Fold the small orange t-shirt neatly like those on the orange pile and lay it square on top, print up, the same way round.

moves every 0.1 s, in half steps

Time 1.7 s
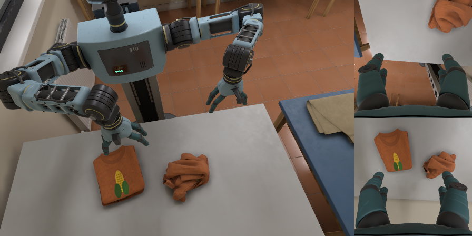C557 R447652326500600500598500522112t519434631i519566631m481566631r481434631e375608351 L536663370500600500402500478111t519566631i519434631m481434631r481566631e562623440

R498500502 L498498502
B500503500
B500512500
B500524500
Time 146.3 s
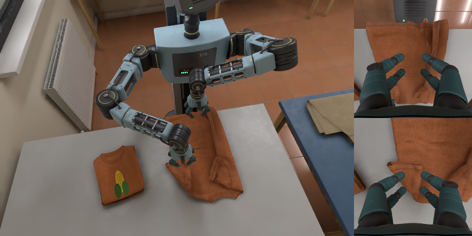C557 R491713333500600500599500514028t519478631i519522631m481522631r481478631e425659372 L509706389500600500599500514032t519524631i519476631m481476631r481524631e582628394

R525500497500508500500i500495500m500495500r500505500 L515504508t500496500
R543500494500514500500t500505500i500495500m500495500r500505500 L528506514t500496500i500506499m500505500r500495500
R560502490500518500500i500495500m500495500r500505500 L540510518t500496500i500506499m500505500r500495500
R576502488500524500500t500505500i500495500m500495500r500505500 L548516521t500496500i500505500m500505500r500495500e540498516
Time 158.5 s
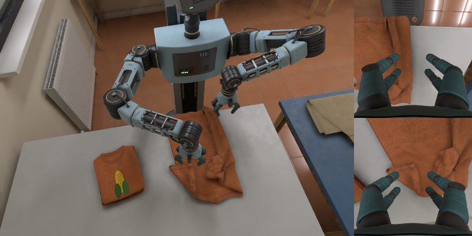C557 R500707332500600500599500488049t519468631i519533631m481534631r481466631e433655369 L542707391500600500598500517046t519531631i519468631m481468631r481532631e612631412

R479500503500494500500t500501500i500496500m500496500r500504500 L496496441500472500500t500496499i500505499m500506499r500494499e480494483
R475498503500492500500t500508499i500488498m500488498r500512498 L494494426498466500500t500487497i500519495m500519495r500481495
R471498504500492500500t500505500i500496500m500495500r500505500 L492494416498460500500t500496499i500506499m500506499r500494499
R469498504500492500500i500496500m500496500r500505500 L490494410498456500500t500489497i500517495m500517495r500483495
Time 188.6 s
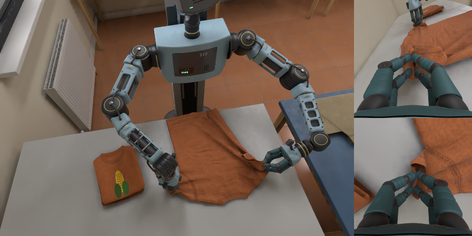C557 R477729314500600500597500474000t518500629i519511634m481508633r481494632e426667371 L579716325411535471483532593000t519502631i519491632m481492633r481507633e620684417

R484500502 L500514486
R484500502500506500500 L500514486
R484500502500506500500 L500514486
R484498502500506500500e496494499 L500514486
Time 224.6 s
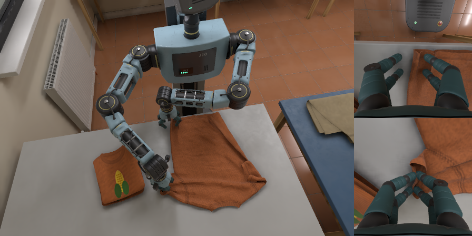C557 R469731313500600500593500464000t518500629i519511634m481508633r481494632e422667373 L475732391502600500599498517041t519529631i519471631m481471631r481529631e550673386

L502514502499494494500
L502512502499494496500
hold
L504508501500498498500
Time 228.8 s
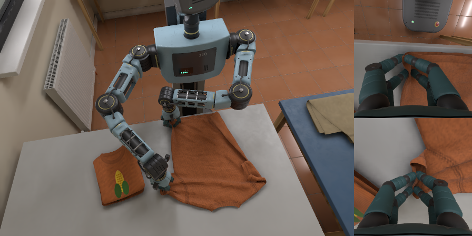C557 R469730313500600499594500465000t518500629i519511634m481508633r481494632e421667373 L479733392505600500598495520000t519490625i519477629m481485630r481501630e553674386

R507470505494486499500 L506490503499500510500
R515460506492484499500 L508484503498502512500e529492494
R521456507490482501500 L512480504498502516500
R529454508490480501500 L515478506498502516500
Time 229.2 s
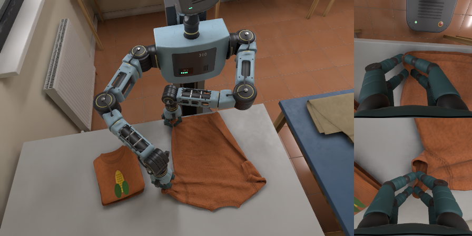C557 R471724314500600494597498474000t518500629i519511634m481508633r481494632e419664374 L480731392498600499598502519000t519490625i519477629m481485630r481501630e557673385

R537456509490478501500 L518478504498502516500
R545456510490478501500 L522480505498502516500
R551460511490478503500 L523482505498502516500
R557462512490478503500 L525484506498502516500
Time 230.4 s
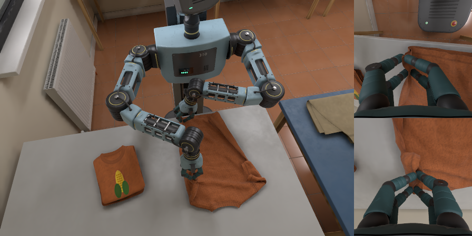C557 R500711318498598480600504509000t518500629i519512634m481508633r481494632e435658369 L493724394472596496595528516000t519490625i519477629m481484630r481501630e583675387

R585500516495476507500t501523485 L537500507498502516500
R585504516497478508500 L537502507498502516500
R583508516497478510500 L537504507498502516500
R581512515497478510500 L535506507498500516500
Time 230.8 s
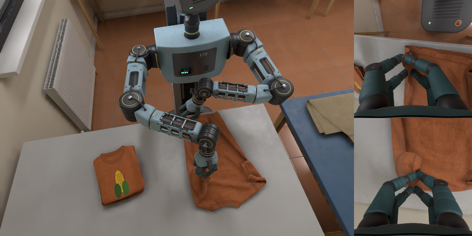C557 R515711320496597478597509523000t518501628i519512634m481508633r481494632e447658367 L499725395463593495592537515000t519490625i519477629m481485630r481501630e594677392

R577518515497478510500e578498505 L533506507498500516500
R573522514499478510500e582504507 L531508506498502514500
R569524514499478510500i500454464e579508511 L531510506496502514500
R563528513499478510500e577514513 L527514506496502516500
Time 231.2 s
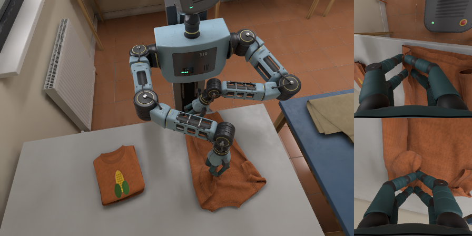C557 R527715322493597477593515534000t518501628i519512634m481508633r481494632e460658368 L504726396455589493588545514000t519490625i519477629m481485630r481501630e604678398

R559532512501478510500 L525516506498502516500
R551536511501478510500 L522516505498502516500
R545538510500478512500 L520516505498502516500
R537540509500480512500 L516516504496502516500
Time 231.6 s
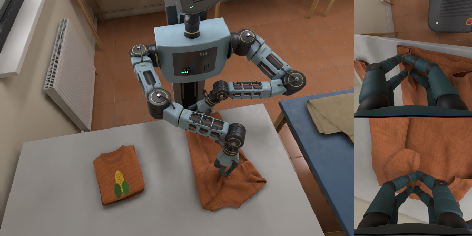C557 R535721324489597476587521545000t518501628i519512634m481508633r481494632e471661371 L508729396448585493584553512000t519490625i519477629m481485630r481501630e612680405

R529542508502480512500 L514518504496500516500
R521540507503482510500 L509518505498500514500
R513536506503484510500 L506516503498500512500
R507530505501488508500 L502512502499502510500
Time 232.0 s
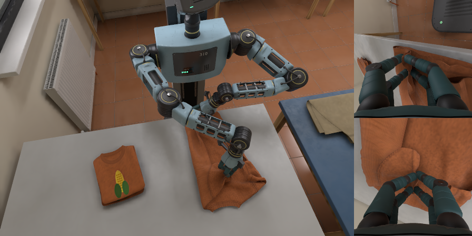C557 R539727324486596477581525553000t518501628i519512634m481508633r481494632e480665375 L510731396442581492580559511000t519490625i519477629m481485630r481501630e617682412

R503522505501490506500 L500510502499502508500
hold
hold
R498500502
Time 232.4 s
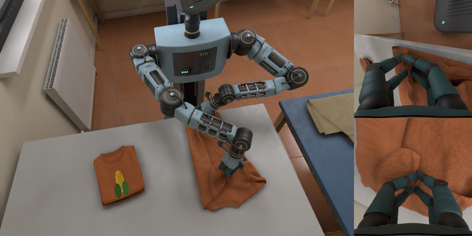C557 R539730325484596477578527556000t518501628i519512634m481508633r481494632e482666376 L510732396439579492578562510000t519490625i519477629m481485630r481501630e618682414

L498500502
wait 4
L496500501
L494500501
hold
hold
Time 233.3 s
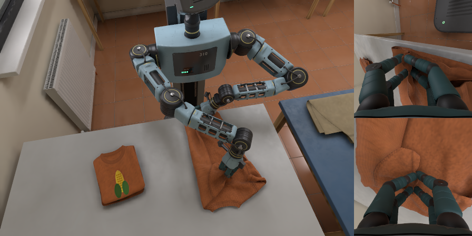C557 R539730325484596477578527556000t518501628i519512634m481508633r481494632e483666376 L509732396439579492578562510000t519490625i519477629m481485630r481501630e618683413

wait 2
Rt501519487i500458469m500461470r500538470 L496496501t500489492i500529488m500537477r500467474
Rt501505496i500474484m500478486r500521486 L492492501t500504500i500520495m500523490r500485489
R498498502t501488502i500496495m500500497r500498497 L490490501t500518504i500508500m500504498r500509499
R498496502t501482503i500505497m500509498r500489499 L488490500t500523506i500503502m500496501r500518501
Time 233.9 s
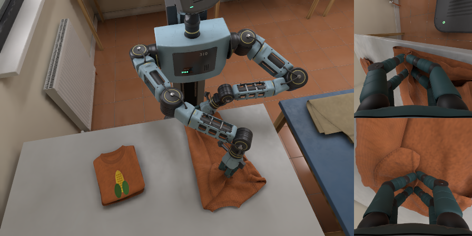C557 R539730325484596477578527556000t518500628i519512634m481508632r481493632e483666376 L509732396439579492578562510000t519494625i519479630m481485630r481502630e617683413

Rt501481503i500506497m500511499r500488499 L488490500t500527505m500494501r500519501
Rm500510500 L488490500t500517502r500514501
R498496502t500497500i500504500m500504500r500496500 L488488500t500507500i500499500r500505500
R498496502t500501500 L490490501t500501500m500499500
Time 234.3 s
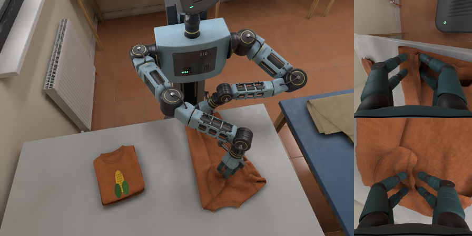C557 R539729325484596477578527556020t519481631i519517630m481517631r481482631e483666377 L507730396439579492578562510022t519520631i519481631m481481631r481519631e616683411

R501494504t500504499i500495499m500494498r500506499 L498492502500500498500t500501500i500502499m500501500
R505492505498498498500t500509497i500486495m500485495r500515495 L506494503501500494500t500496499i500508498m500508498r500493498
R509488507497498495500t500514494i500478490m500478490r500522490 L512494502501500492500t500492498i500514496m500513496r500487496
R509486507497498494500t500498502i500504502m500504502r500496502 L514492502501500490500t500490497i500516494m500516494r500485495
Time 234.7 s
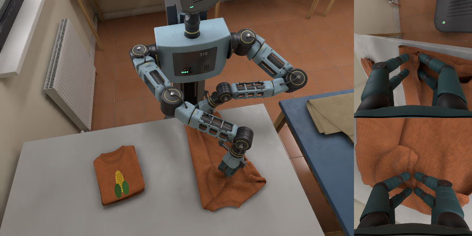C557 R540728325485596476578526557000t519490628i519506627m481506627r481494627e483666376 L508729396441580492579560511013t519517630i519487630m481487630r481515629e616682410

R505482507497498494500t500493503 L514492500500500488500t500494498i500510496m500510496r500491497
R501480506497500494500 L514490498500500488500t500498500i500503500m500503500r500497500
R499474508499500492500 L515484496502500484500t500501501i500498502m500500501r500501501
R497468510500502488500 L515478494503500480500t500502502i500496503m500498502r500502502
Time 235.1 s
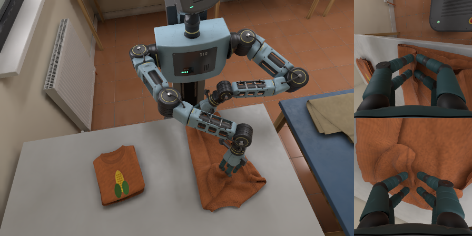C557 R542725326489596474579524557016t519483631i519516631m481516631r481484631e480664375 L510728396446584493583555511002t519512629i519494628m481492628r481509628e615679409

R492460513502504486500r500499500 L513470492503500476500
R490458515502504488500i500501500m500501500 L512466490504500474500m500498501r500502501
R490468513501504492500 L507472493i500498501r500502501
Lt500505501i500490502m500490502r500508502
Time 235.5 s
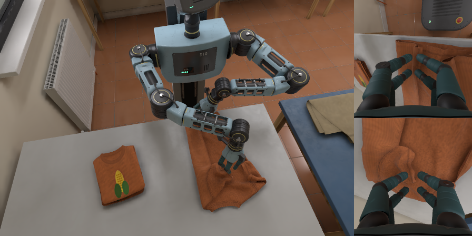C557 R541720327495597475581519555018t519483631i519517631m481517631r481483631e474662372 L513723394457590494589544512006t519514630i519491630m481490630r481511630e612675404

hold
L500498500500500498500i500492501m500492501
R498498502 Lr500503500
Re500492500
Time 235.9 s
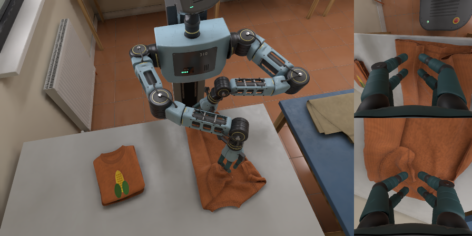C557 R541719328495597475582518555018t519483631i519517631m481517631r481483631e473661372 L513722394458591495590542512020t519519631i519482631m481481631r481518631e612674403

hold
hold
hold
R495486509501502494500t500494500i500506500m500506500r500494500 L505484495501500492500t500506500i500494500m500495500r500506500
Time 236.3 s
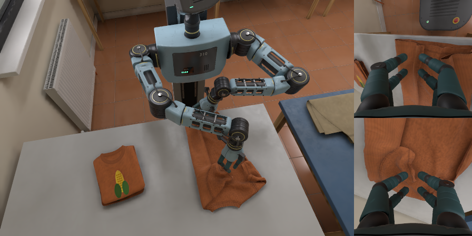C557 R540719328495597475582518555018t519483631i519517631m481517631r481483631e473661372 L513722394458591494590542512021t519519631i519481631m481481631r481519631e612674403

R488474514501504492500 L510470487502500484500m500494500
R477468521503506490500 L517462482501500476500e482460473
R466468526505510493500 L521462479502500474500e481458475
R453470532507512495500e443482486 L532466476501498476500e496460487
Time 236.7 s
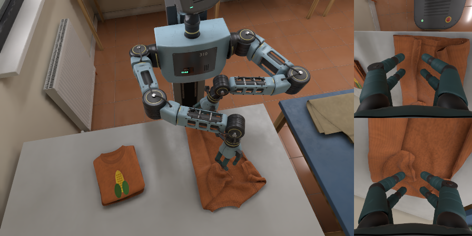C557 R538715330499597476584514552029t519477631i519523631m481523631r481478631e467659370 L516717391468595495594533512032t519525631i519476631m481475631r481524631e609669400

R440472536507514495500 L546470474499498480500
R426474540509514495500 L565474471498496484500
R415476545509514495500 L584476465496496483500
R408478548508514497500 L598478461496496483500
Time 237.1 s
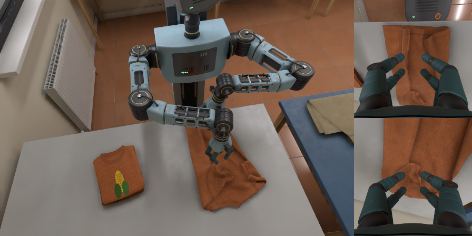C557 R528710336500598480588509546030t519477631i519523631m481523631r481477631e454657367 L526713386477597494596523514033t519525631i519475631m481475631r481525631e613664403

R408480552508514497500 L609478459496498483500
R412482554510514497500 L615480456496498483500
R420486555510514497500 L616482450496496483500
R433488557510514497500e428498512 L610484447496496483500
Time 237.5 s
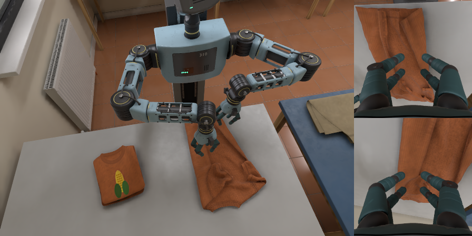C557 R514707344501599484592506540030t519477631i519523631m481523631r481477631e438656368 L543710379486599492598516515033t519525631i519475631m481475631r481525631e621662413

R447494561510514497500e442498512 L601486443496496483500
R467498566508512497500e462500509 L581490439496496483500
R486502573508510499500e485502504 L564494434496498483500
R505506579508508501500e504502499 L543498427498498488500
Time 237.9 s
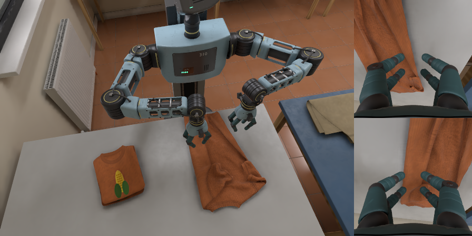C557 R507707354502599488594502534030t519477631i519523631m481523631r481477631e430656370 L558708369494599490598508516033t519525631i519475631m481475631r481525631e624661417

R520508588508506501500e521502495 L529502419497498492500
R533512596508506501500e538504491 L519506410499498494500
R542514601508506501500e552508489 L514510401499496496500
R550518602508506501500e562508489 L508514396499496496500
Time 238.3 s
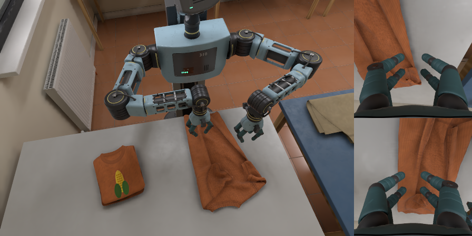C557 R512709369501600492595502530030t519477631i519523631m481523631r481477631e435656369 L562709355498600490598504517033t519525631i519475631m481475631r481525631e620661411

R554518603508506499500e570506492 L505516394
R555518599508506499500e576506494 L505518396497498495500e449500442
R554518592508506499500e573510496 L502518401497498495500
R549516582506506499500 L501516409
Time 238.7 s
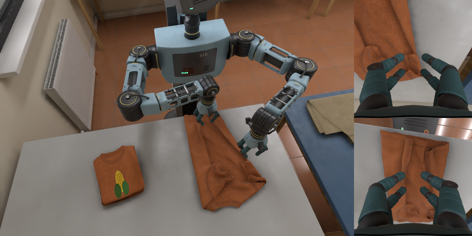C557 R521712384500600496596501527030t519477631i519523631m481523631r481477631e447657367 L563711338499600491598502519033t519525631i519475631m481475631r481525631e612661402

R545514569506506499500 L499516423499498496500
R535510553506506499500 L498512439
R525506538506506499500 L498510457499498496500
R513504524 L499506476
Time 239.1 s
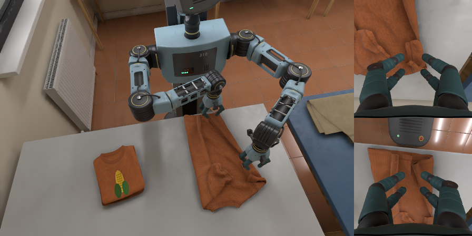C557 R527714394500600499597500524030t519477631i519523631m481523631r481477631e456659368 L564714327501600491598501520033t519525631i519475631m481475631r481525631e605661396

L497502490
R501500506502502500500
hold
L498498502498500500500
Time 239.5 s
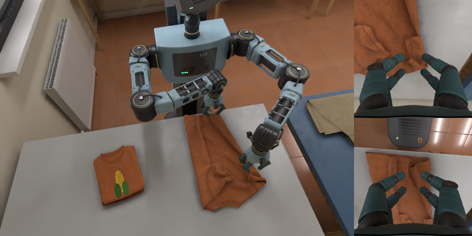C557 R528714395500600500597500522030t519477631i519523631m481523631r481477631e457659368 L564714326502600490598500520033t519525631i519475631m481475631r481525631e604661395

hold
hold
R500500500500496500500 L498502502500500500500
R500500498500494502500 L494508501502500500500
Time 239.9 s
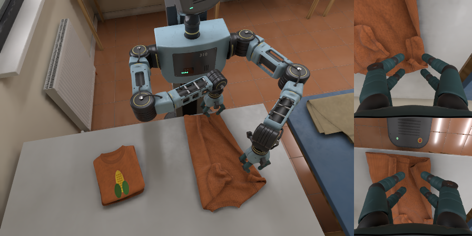C557 R528714395500600500597500523030t519477631i519523631m481523631r481477631e457659368 L564714326502599490598500520033t519525631i519475631m481475631r481525631e604662396

R501502494497488504500 L492514503504498501500
R503504492497484506500 L487520504506498501500
R503510490497480506500 L487524504508498501500
R503514490497478508500 L485530504508498501500
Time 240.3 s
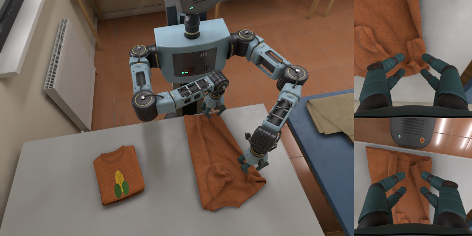C557 R529715394497600499595503530030t519477631i519523631m481523631r481477631e459659368 L562717326502600493598500521033t519525631i519475631m481475631r481525631e603663394

R503520492495476509500 L487532504510498501500
R503524492495476509500 L489534505510498501500
R503528494495476509500 L492534503
R503532494495476507500 L494534503506500501500
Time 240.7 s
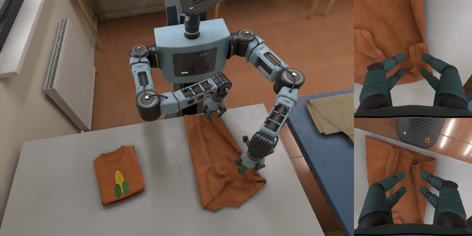C557 R530718392492600496590509542030t519477631i519523631m481523631r481477631e462660369 L560723326501600498598500522033t519525631i519475631m481475631r481525631e600665393

R503536496497476508500 L498534502
R502538500497478508500 L498534502
R500542500497484506500 L500534502
R498546502 L500530502
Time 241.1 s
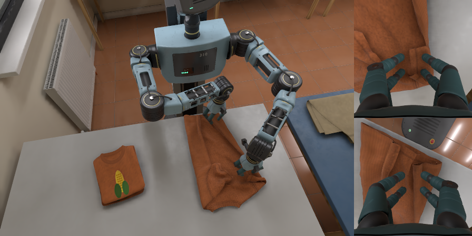C557 R530725391488599493584513553030t519477631i519523631m481523631r481477631e465662369 L560728326501600500598499522033t519525631i519475631m481475631r481525631e599668392

R498544502 L498524502
R498536502 L498516502
R498522502 L498510502
hold
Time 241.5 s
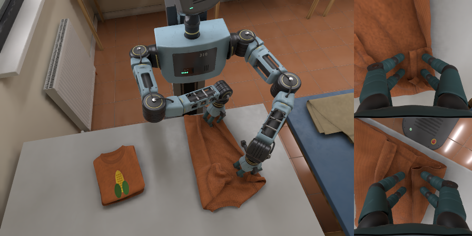C557 R530731391488599493583514554030t519477631i519523631m481523631r481477631e466665369 L560732326500600500598500522033t519525631i519475631m481475631r481525631e598670393

hold
hold
hold
hold
hold
hold
Rm500501500
hold
Ri500501499
hold
hold
hold
Ri500500501
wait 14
Ri500500499
hold
hold
hold
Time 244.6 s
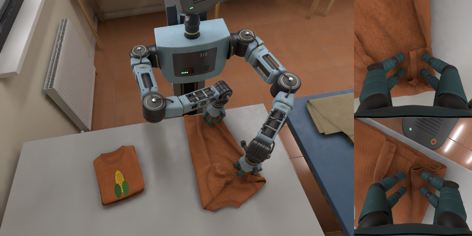C557 R530731392488599493583514554030t519477631i519523631m481523631r481477631e466665369 L560732326501600500598500522033t519525631i519475631m481475631r481525631e598670393

Ri500500501
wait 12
Ri500500499
hold
hold
hold
R500500502t500504500i500496500m500495500r500506499 L502498502t500495500i500506500m500505500r500495500
R501500504r500506500
R503500505t500504500i500497501m500495500 L503498505t500495500i500506500m500505500r500495500e502492500
R503500505t500504500i500496501m500495500r500505500 L503498505t500495500i500506500m500505500r500495500
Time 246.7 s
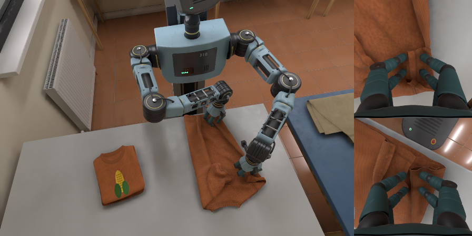C557 R530731392488599493583514554023t519481631i519520631m481519631r481482631e466665370 L561732326501600500598500522023t519520631i519481631m481479631r481521631e599669393

R503500505t500504500m500495500r500505500 L505498505t500495500i500506500m500505500r500495500
R503500505t500504500i500495500m500495500r500505500 L506498503t500495500i500506500m500505500r500495500
R503500505t500504500i500495500m500495500r500505500 L506498503t500495500i500506500m500505500r500495500
R503500505t500504500i500494500m500495500r500505500 L506498503t500495500i500506500m500505500r500495500
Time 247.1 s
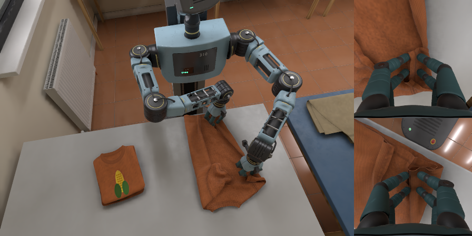C557 R531731392488599493583514554014t519485631i519515631m481514631r481487631e467665370 L562732327501600500598500522011t519514631i519487631m481485631r481515631e599669393

R503500505t500504500i500495500m500495500r500505500 L506498503t500495500i500506500m500505500r500495500
R503500506t500505500i500495500m500495500r500505500 L506498503t500495500i500506500m500505500r500495500
R503500506t500505500i500494500m500495500r500506500 L505498505t500495500i500506500m500505500r500495500
R503500505t500505500i500495500m500495500r500506500 L503498505t500494500i500506500m500505500r500495500
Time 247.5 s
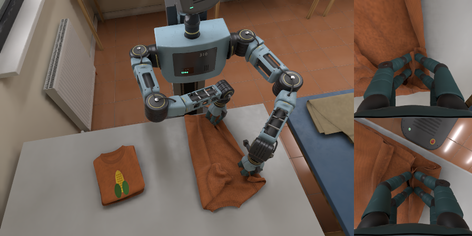C557 R532732393488599493583514554003t519491631i519510631m481509631r481492632e468665370 L563732327500600500598500522001t519509632i519492632m481490631r481510631e600669393

Rt500505500i500494500m500495500r500506500 Lt500493499i500507499m500506500r500495500
Rt500505500i500494500m500493500r500507499 L500498502t500496499i500504499m500506500r500494500
R500500502t500506499i500493499m500492499 Lt500497498i500504498m500507499r500494499
Rt500504499i500495498m500495498 Lm500508499r500492499
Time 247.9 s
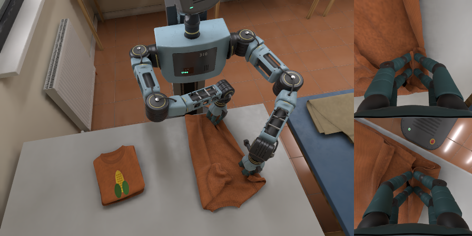C557 R532731393488599493583514554000t519492633i519508633m481507633r481493634e468665370 L563732327501600500598500522000t519509632i519492633m481492633r481508633e601668394

Rt500515493i500479489m500479489r500523488 Lt500491496i500513494m500511495r500489495
Rt500525486i500465477m500465476r500537475 Lt500480490i500528484m500526484r500474484
Rt500531479i500457465m500457465r500544463 Lt500472482i500540470m500538470r500462470
Rr500544463 Lt500469480i500543465m500541466r500459466
hold
Li500542466r500459467
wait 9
R500498502500502498500 L500490502498502500500
R500494502501504496500 L500482502498504500500
R501492504503508494500 L499474504498506500500
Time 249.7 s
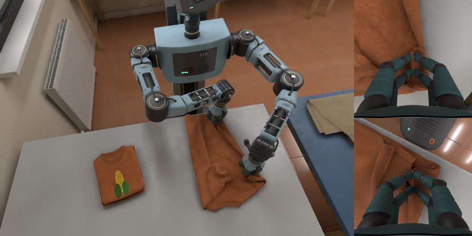C557 R533731393489599493584513553000t518493632i519508633m481507633r481494633e468665370 L564731327501600499598500521000t519508632i519493633m481492633r481508633e601668394

R501490504503508494500 L497470504498508500500
R501490504503508494500 L497468504498508500500
R501490504503508494500 L497468504498508500500
R501492506503508494500 L497468504498508500500
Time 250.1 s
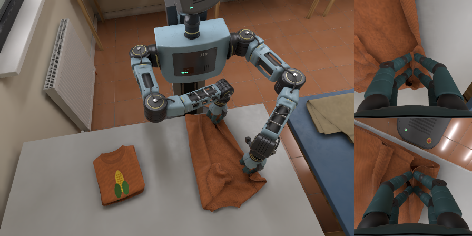C557 R533730394492600495586510550000t518493632i519508633m481507633r481494633e467665370 L564726327501600498599500517000t519508632i519493633m481492633r481508632e602666394

R501492506503508492500 L497468506496508497500
R503490506503508492500 L495464505496510497500
R503490506503510490500 L491460505495514495500
R503490506504512488500 L483458506495516495500
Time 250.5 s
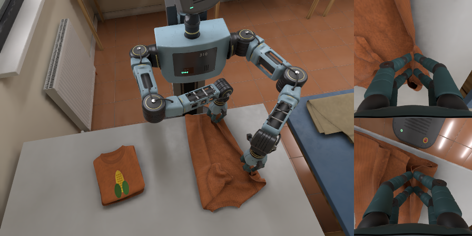C557 R534728394496600497589505546000t518493632i519508633m481507633r481494633e465666369 L563721328502600496599499511000t519508632i519493633m481492633r481508632e603664395

R503490508504512488500 L477456505495516495500
R505490509504512488500 L473454506495516495500
R505490509504512488500 L471452506497516495500
R505490509504514488500 L469456506496516497500
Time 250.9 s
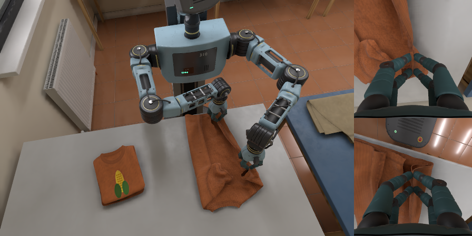C557 R535727396502600499592499539000t518493632i519508633m481507633r481494633e463666369 L560714328504600493600496503000t519508632i519493632m481492633r481508632e602661394

R503492508504514488500 L471460504494516497500
R503494506504514488500 L475470505495516495500
R501496506503512490500 L481478503495516495500
R499496504503508492500 L490486503496512497500
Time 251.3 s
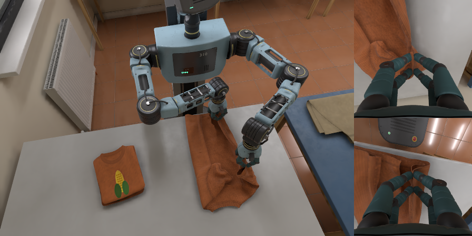C557 R536726397508600501594492532000t518493632i519508633m481507633r481494633e460667368 L556708329505599490600494494000t519508632i519493632m481492633r481508632e601659394

hold
L498496502
hold
hold
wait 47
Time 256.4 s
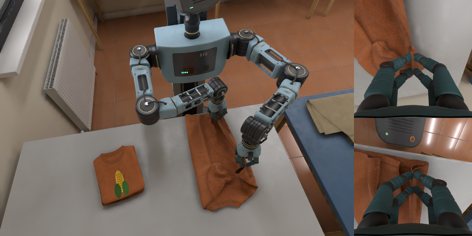C557 R536726397510599502595490531000t518493632i519508633m481507633r481494633e459668368 L555708329505599489599494491000t519508632i519493632m481492633r481508632e601659394

R495500503501502494500e486498498 L484502502499506496500e485492492
R491500505502504488500e470502496 L467504502499510494500
R487502504504508482500e458506496 L455508502499512490500
R485500504505508478500 L451510501499512490500
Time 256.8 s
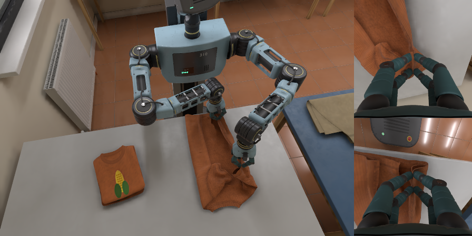C557 R535726397516599503595484528000t518493632i519508633m481507633r481494633e456668368 L551709329508599488599491486000t519508632i519493632m481493633r481508632e599658392

R487502504505508478500 L452512499499514490500
R487502504505508478500 L454514500499514490500
R489502505505508480500m500458465 L458514500499514490500
R489502505505508480500 L460516500499514490500
